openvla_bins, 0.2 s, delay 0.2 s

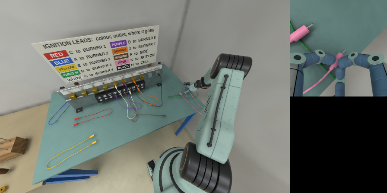R 402 -74 951, -20 13 97, 64 -74 23, 8, tips 0 -15 132, 7 4 128, -9 9 131. Base. Camera 1547, 0 -62 -78

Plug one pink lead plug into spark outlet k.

128 126 125 128 128 128 0 128 128 128 128 128 128 128 128 128 128 128 128
